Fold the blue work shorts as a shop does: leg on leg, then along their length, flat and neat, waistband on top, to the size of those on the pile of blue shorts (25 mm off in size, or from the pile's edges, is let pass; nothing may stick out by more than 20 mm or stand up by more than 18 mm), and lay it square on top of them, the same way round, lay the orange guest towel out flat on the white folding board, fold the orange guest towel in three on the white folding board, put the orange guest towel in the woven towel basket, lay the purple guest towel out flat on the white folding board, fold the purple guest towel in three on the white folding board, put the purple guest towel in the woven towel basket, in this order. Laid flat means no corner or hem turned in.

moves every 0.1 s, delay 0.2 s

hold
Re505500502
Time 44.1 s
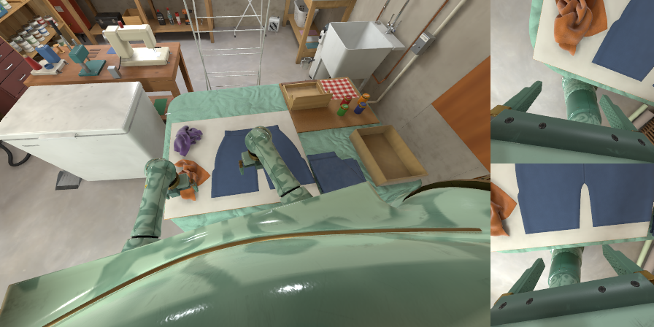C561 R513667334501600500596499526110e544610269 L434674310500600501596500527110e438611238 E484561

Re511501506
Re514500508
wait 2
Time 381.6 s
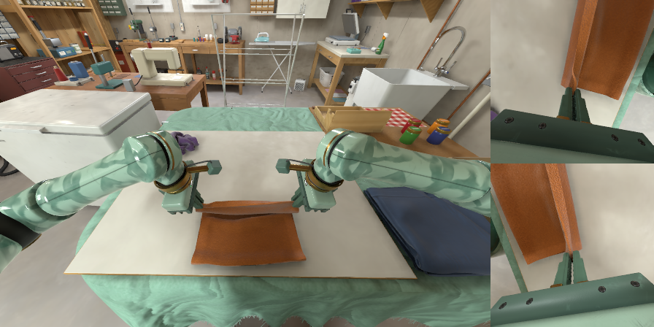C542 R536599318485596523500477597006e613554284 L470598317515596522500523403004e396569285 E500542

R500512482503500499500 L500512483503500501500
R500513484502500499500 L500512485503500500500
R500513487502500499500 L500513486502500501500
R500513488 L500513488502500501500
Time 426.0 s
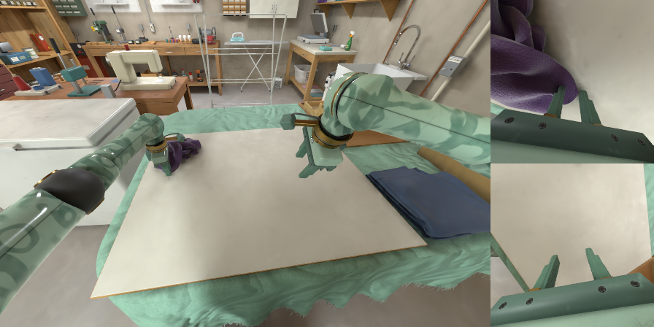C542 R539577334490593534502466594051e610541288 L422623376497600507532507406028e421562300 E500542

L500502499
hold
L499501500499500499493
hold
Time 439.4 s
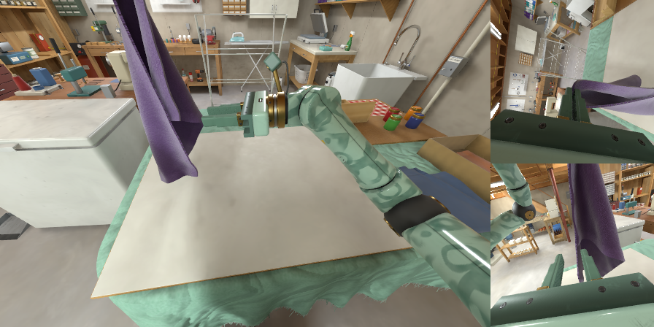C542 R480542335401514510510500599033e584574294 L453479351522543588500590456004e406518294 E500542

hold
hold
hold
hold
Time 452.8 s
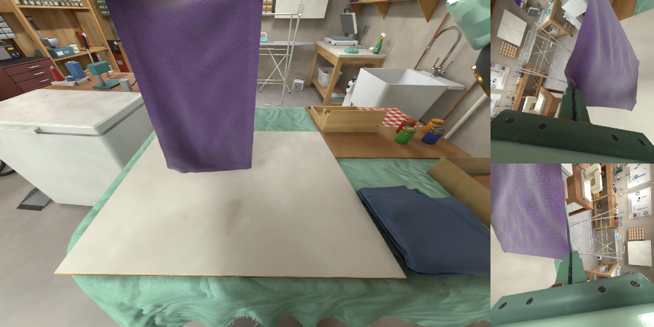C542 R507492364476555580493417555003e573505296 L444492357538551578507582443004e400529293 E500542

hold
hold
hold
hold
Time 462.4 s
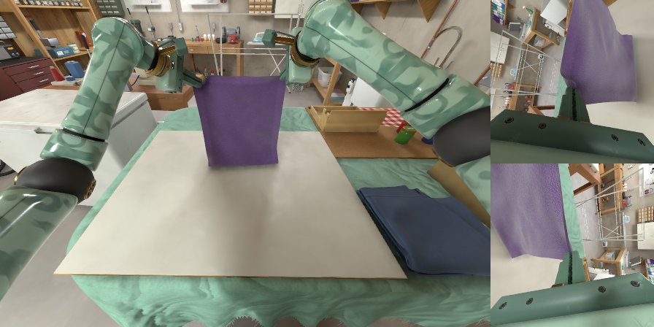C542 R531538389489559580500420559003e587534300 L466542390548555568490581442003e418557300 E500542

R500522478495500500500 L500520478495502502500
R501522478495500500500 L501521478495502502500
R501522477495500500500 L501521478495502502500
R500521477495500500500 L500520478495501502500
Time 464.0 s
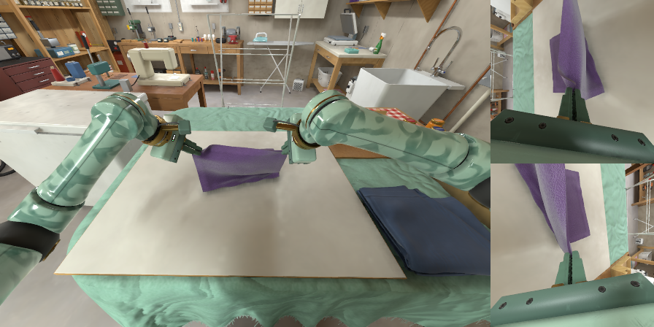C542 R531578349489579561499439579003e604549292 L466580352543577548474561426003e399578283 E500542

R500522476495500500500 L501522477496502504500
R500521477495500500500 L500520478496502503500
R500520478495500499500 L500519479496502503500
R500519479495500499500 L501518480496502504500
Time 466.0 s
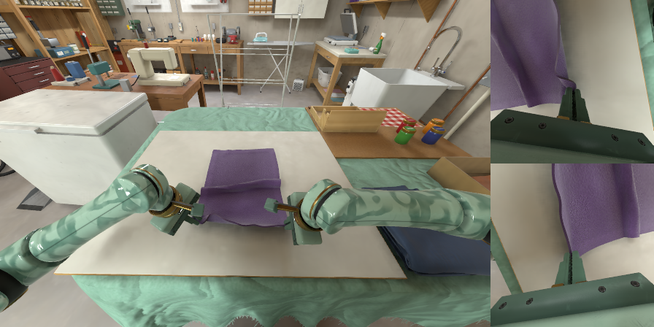C542 R532614310489594533499467594003e609563284 L467614314526594522451533419003e392586269 E500542

R500505489 L500505488499501501500
R500505489498500500500 L500505489498501502500
R500505489 L500505489
R501505489498500500500 L500504489499501501500
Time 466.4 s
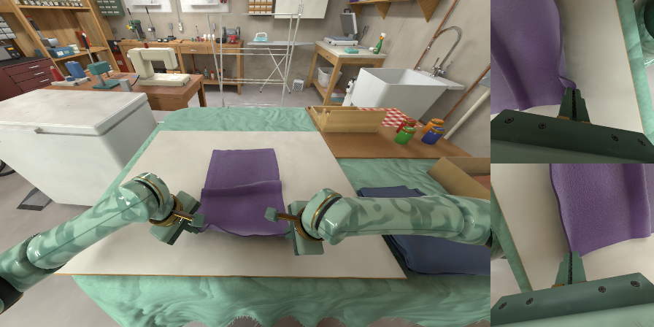C542 R532617305489595530500470595003e610565283 L467616309524595520449530419003e392587268 E500542

R500504489 L500504489499501501500
R500503489498500500500 L501504490499501501500
R500503489 L500503490499501501500
R500503490498500500500 L500502489498501501500
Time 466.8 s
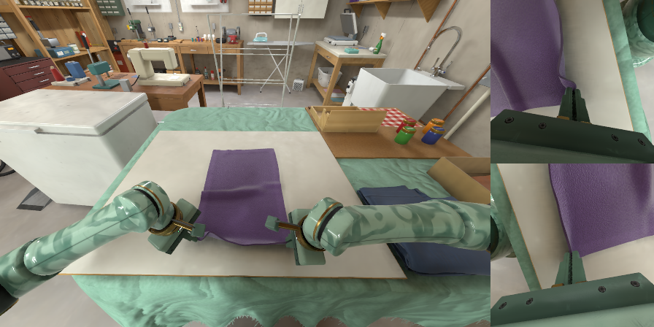C542 R532619300489596527500473596003e610566282 L467619305523596518448527419003e391587267 E500542

R500502490 L500502490498501502500
R501501491 L500502491499502502500e501503498
R501501494499500500500
L500499498
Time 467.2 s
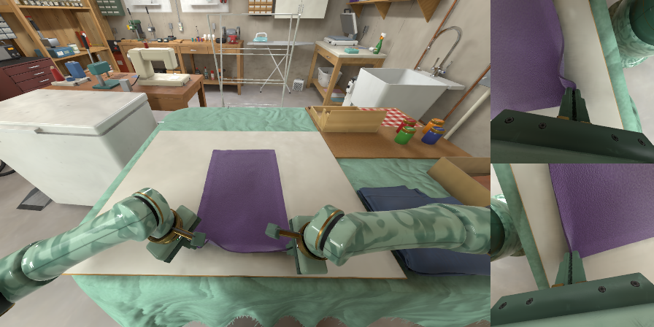C542 R532621296489596525499475597003e610567282 L467620300521597516446525419003e391587266 E500542

hold
hold
hold
R500499499499500500505 L500500499500500500510
R500499499499500500510 L499500499499500500500
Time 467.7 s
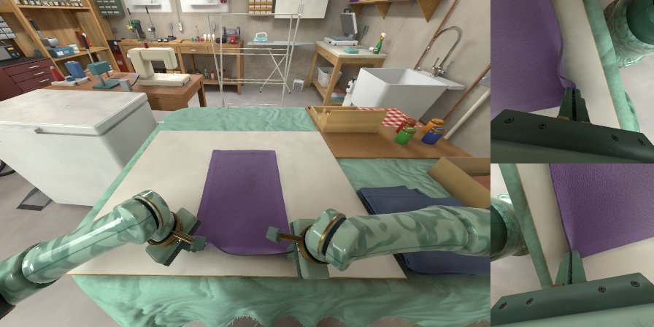C542 R532621295489596524500475597003e610567281 L467620299521597515445524420003e391588265 E500542

R500499498498500499500 L499499498499500501500
R500499498498500499507 L498499498499500501507
R500498498499500500500 L498499497498500501500
R500498497498500500500 L498498496
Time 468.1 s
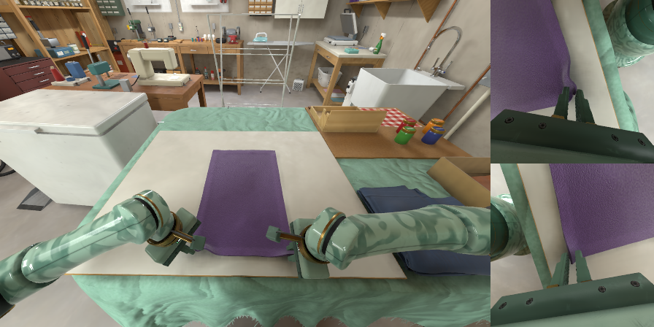C542 R532621294489597523499477597013e610567282 L466620299520597514445523420013e391587266 E500542

R500498495497500500500 L496498495498499502500
R500497493496500500500 L494498493497498502500
R500496492495500500500 L493497490496497502500
R500496491495500500500 L493496489496498503500
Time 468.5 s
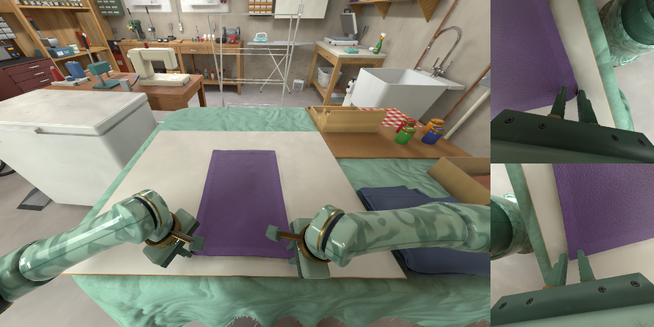C542 R532620293489598519499480598020e610566282 L465620297518598511445520419020e390586266 E500542

R500495492494500500500 L494495490496498503500
R500495494495499500505 L495495493496497502505
R500494497497500500500 L497495496497493501500
R500493499498500500503 L499493499499488501503
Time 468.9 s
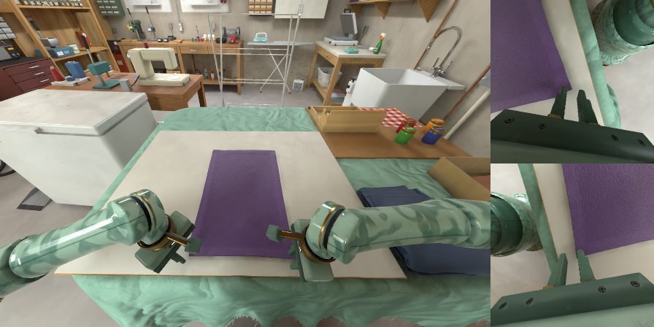C542 R532618289489599511500488599020e610564283 L462618293514599507448513416020e388582268 E500542

R500492501 L500492500499486501500
R500491502500500499503 L501491501499485500503
R500489502 L501489501499485500500
R500489503500500499503 L502488501499486500503
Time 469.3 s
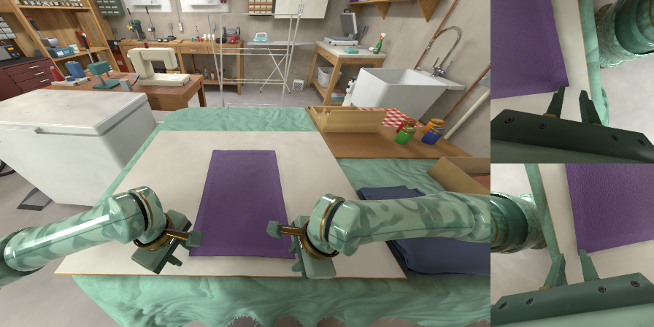C542 R532615289489599508499492600028e610562284 L461615292512599506461510408028e387579270 E500542

R500488505 L503487502499486500500
R500487506499500500504 L504487503499486500504e505490513
R500486507 L505485504499486500500e507489514
R500486508 L505486504499487501500
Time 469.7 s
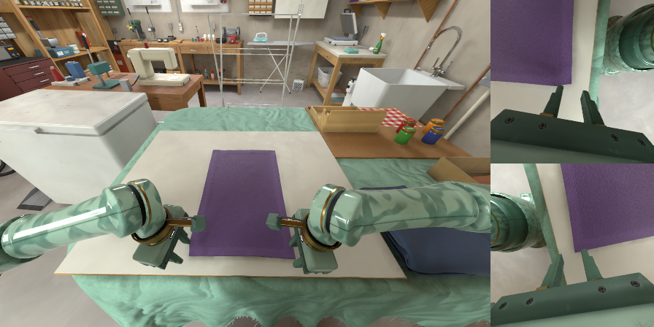C542 R532611290491599508499492600034e609557286 L462611293511599507480509402034e388574275 E500542

R500491505 L503491502500492501500
L501497501500497500500
hold
hold
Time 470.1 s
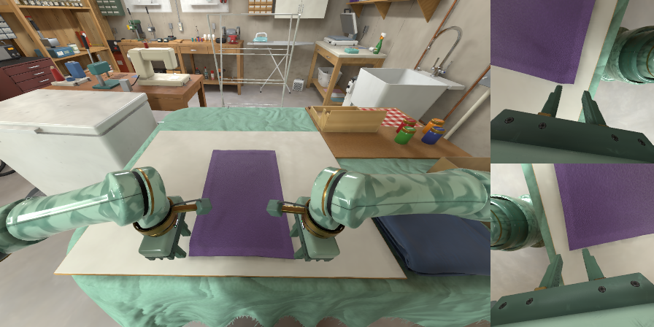C542 R532605293490599507499493600038e609553287 L464605294508599507501507400038e390569280 E500542

hold
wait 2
R499501500500500499500
hold
hold
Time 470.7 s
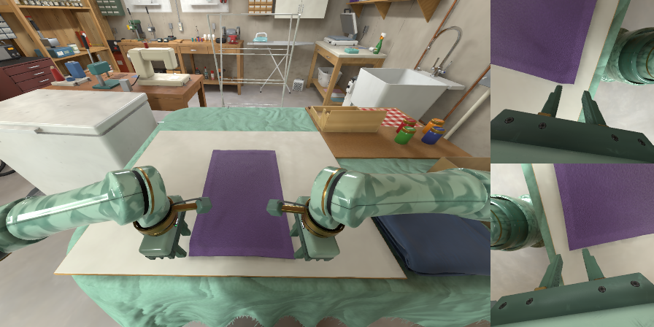C542 R532605294490599507499492600038e609553287 L464605294508599507501507400038e390569280 E500542

hold
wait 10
R500502500 L501502501
R500506500 L502505502
R499510501 L502509503
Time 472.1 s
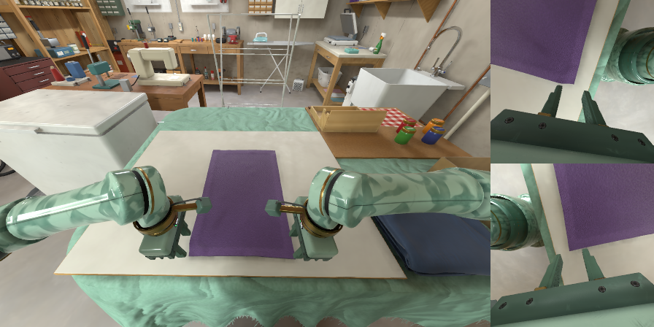C542 R532606294491599507499493600038e609553288 L464605294508599507501507400038e390569280 E500542

R498513501 L503513504
R498516501500500499500 L503516505500500501500
R498518501 L503518505
R499520501 L502519503
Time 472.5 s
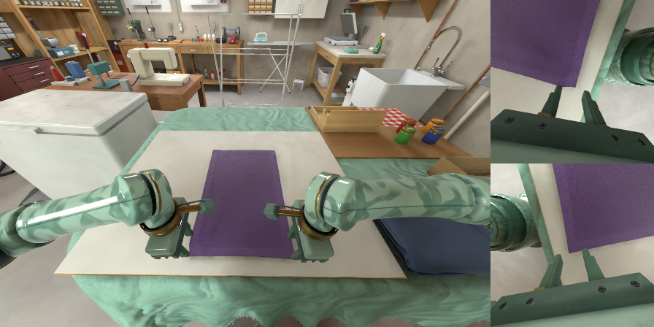C542 R531609294491599507499493600038e608556287 L465608296508599507501507400038e392572280 E500542

R500520500 L500520501e503517490
R500517500 L500517500e503515491
R500514500 L500514499e502511493
R500510500 L500510499e502508494
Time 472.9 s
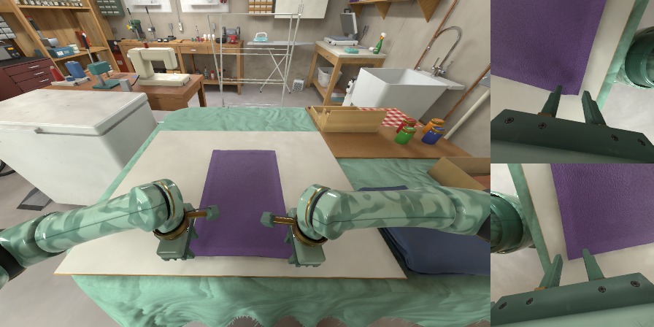C542 R531619295492599507499493600038e607562286 L466618298507599507501507400038e393579277 E500542

R500507499 L500507499
R500503499 L500504500
L500501500500500501500
hold
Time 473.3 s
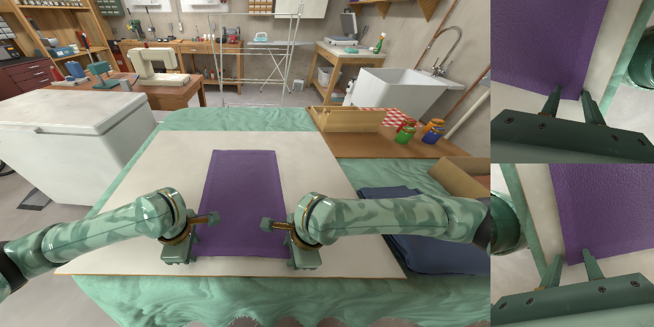C542 R531623295492599507499493600038e607566285 L466622298507599507501507400038e394582274 E500542

hold
R500501500500500500494 L500500500500500500494
R500501501500500500489 L500500501500500500489
R500501502 L500500502
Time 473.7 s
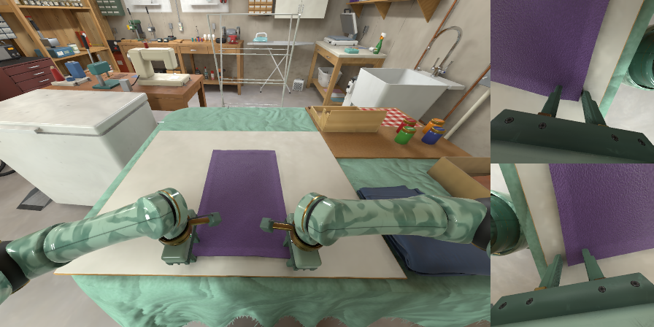C542 R531624295492599507499493600038e607566285 L466623298507600507501507400038e394583275 E500542

R500501501500500500492 L500500502500500500492
R500501502
R500501502500500500493 L500501502500500500495
R500501503 L500501502
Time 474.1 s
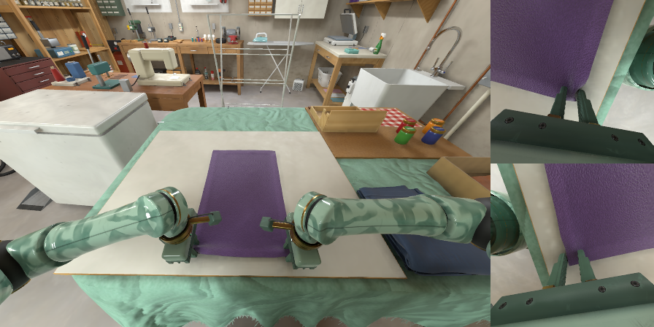C542 R531624295492599507499492600022e607566285 L466623299507600507501507400020e394582275 E500542

R500501502500500500493 L500501502500500500495
R500501503
R500502502499500500497 L500501502500500500496
R500502502 L500501503
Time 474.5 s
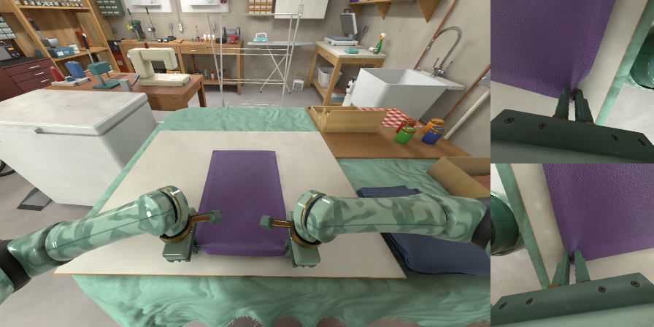C542 R531623296492599508499492600010e607566285 L466623299506600507501507400011e394582275 E500542

R500502502
L500501502
R500502502 L500501503
R500502502
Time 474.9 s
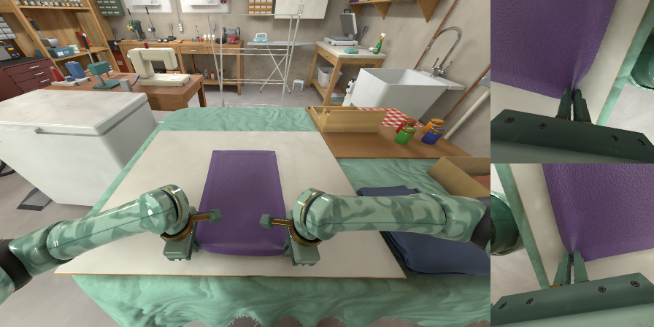C542 R531623297492599507499493600007e607565285 L466623300506600507501507400006e395582275 E500542

hold
hold
R500498501 L499497500500500499500
R500495501501500500500 L500494500
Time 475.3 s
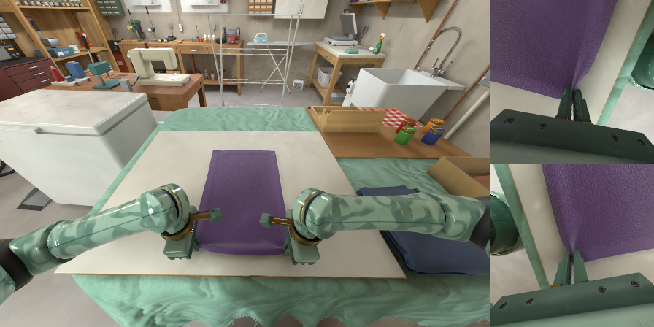C542 R531623297492599507499493600007e607565286 L466623300506600507501507400006e395582276 E500542

R500492500 L500491500
R501489499 L500489498501500499500
R501487499501500501495 L500488498
R500486499 L501486498
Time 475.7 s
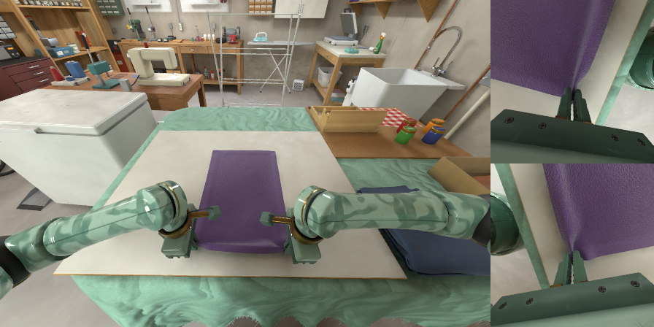C542 R531621297492599508499492600006e607564286 L466620300507599507501507400006e394581276 E500542

R500484499500500501500 L501484498501500499500
R500482498500500501500 L500482497
R500479498501500501500 L500479497501500499500
R501477498501500501500 L500477497501500499500
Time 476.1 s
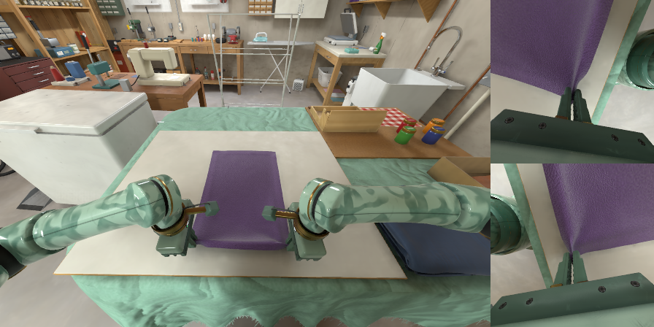C542 R531615297491599508499492600006e608560286 L466614299509599509501509400006e393577278 E500542

R501475498501500502500 L500475497501500498500e498486506
R501473497 L501473497e498485507
R500471497501499502500 L501472496501501498500
R500470497501499503500 L501470496502501497500
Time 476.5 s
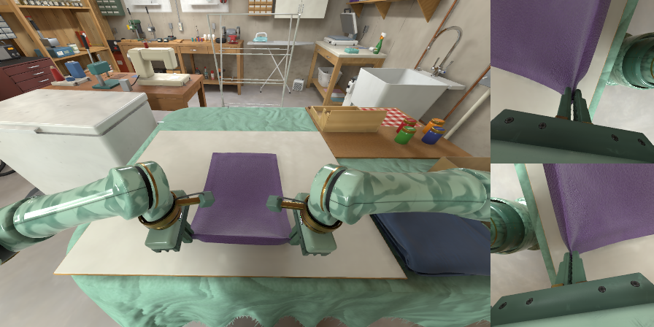C542 R531604296488599510499490599003e610553287 L466603298511599510502510401006e392570281 E500542

R501470496501500503500 L500469496502500497500
R501469496502500503500 L500469496501500497500
R500469496502500503500 L500470497501500497500
R500470496501499502500e502484498 L500470497502501497500
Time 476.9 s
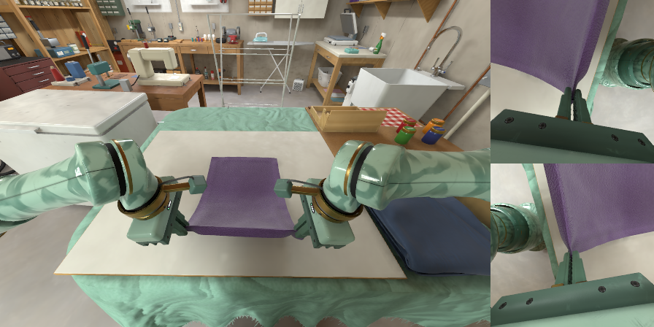C542 R531590295484598512499487599003e612545286 L467590297516598513501513401006e390561284 E500542

R500472497501499502500 L500471497502501497500
R500472498502500503500 L499472497501500497500e499483501
R500474497501500503500 L499474498501500498500
R500477498501499502500 L500476499501500498500
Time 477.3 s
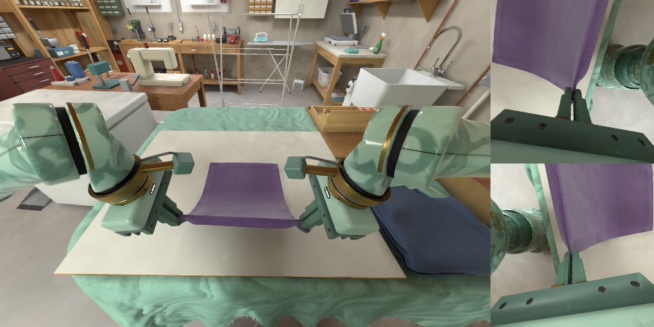C542 R531577294480597515499485599003e613537285 L467576295520597515501516401006e388551285 E500542

R501479499 L500478499
R501481499500500501500 L500481499500501499500
R500483499500500502500 L500483499501501498500
R500485499 L500486499
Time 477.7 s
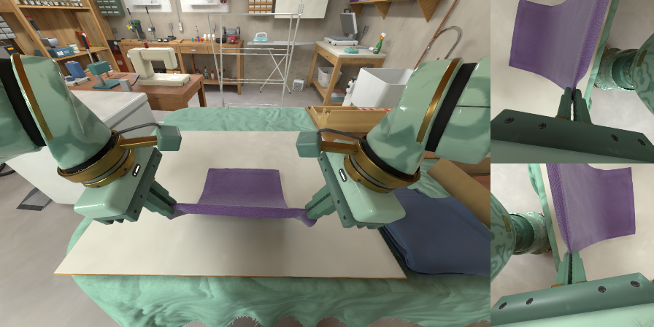C542 R531567293477596516499483599003e614530283 L467566295523596516501516401006e388544285 E500542

R500487499501500501500 L499488499
R500489499 L500489499500500499500
R501490499501500501500 L500490499
R501492499 L499491500
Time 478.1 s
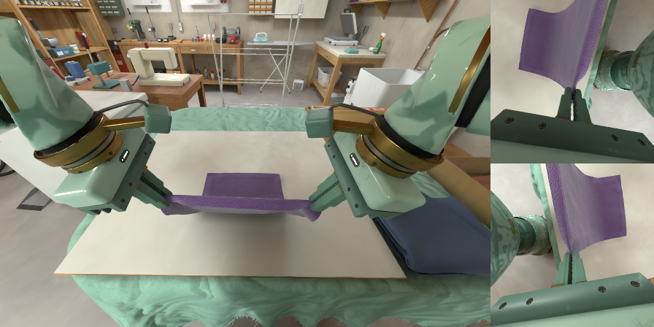C542 R531561293475595516499483599003e615527282 L467560294525595517501517401006e388539285 E500542

hold
R500498500
hold
hold
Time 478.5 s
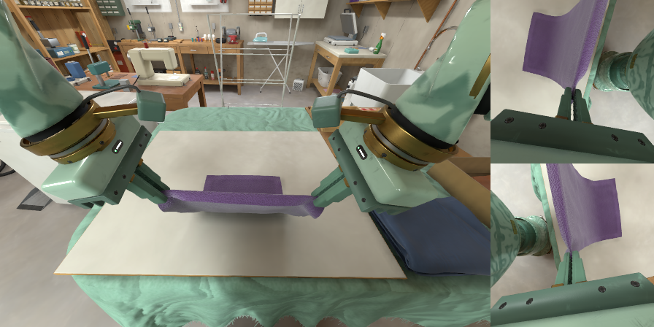C542 R531558293474595517500482598003e615525281 L467557294525595517501517401006e387537285 E500542

L500499499
hold
hold
hold
hold
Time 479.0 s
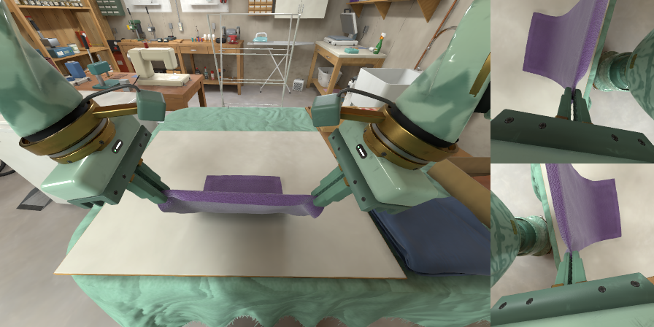C542 R531558293474595517500482598003e615525281 L467557294525595517501517401006e388536285 E500542

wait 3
R500503499499500500500 L500503500
R500506499 L500506500
R500507499 L499507499499500500500e500508500
R501507499499500499500 L499507499e500509500
R501508499 L500508499499500501500
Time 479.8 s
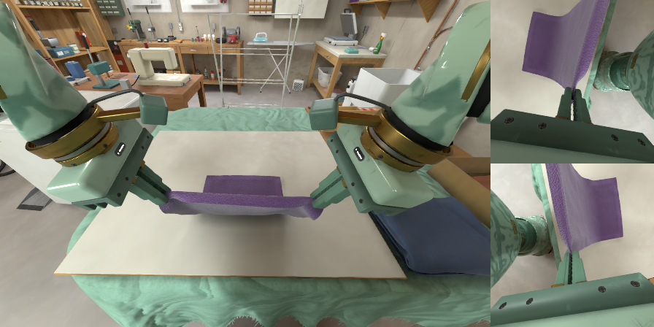C542 R531559293474595516500483599003e615526281 L467558295525595517501517401006e388538285 E500542

R500509500499500499500 L500509499499500501500
R500510500498500500500 L500511499498500500500
R500512499498500500500 L499512499498500500500
R501513499499500499500 L500513499498500501500
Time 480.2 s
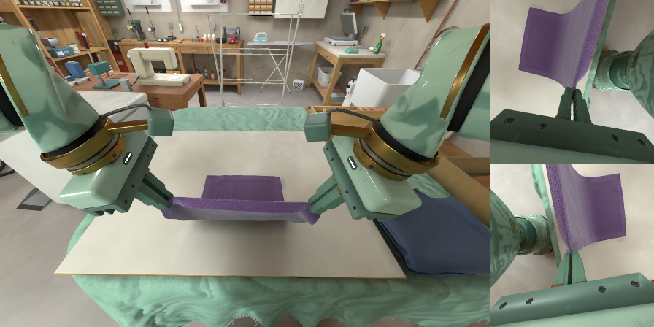C542 R531563293475596514499485599003e615528282 L467563294525596515501515401006e388541285 E500542

R501514499498500499500 L500514499498500501500
R500515499498500499500 L500515499498500501500
R500517499498500499500 L500517499497500501500
R500518499497500499500 L500518499497500501500
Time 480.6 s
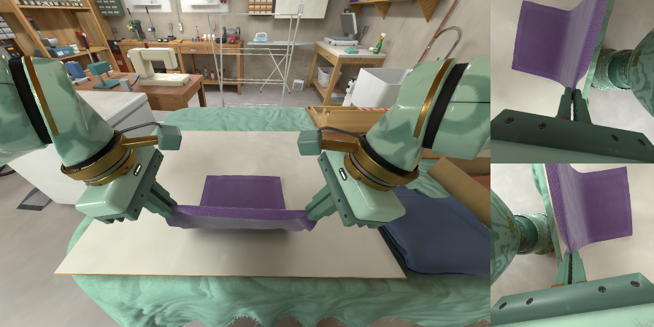C542 R531569293476596512499487599003e615532283 L467568294524596512501512401006e388545285 E500542

R501519499497500499500 L500519499497499501500e502516499
R501520499497500498500 L500520499497499501500e503517499
R500521500496500498500 L501521499497500502500e503516499
R500522500495500498500 L500522499496500502500
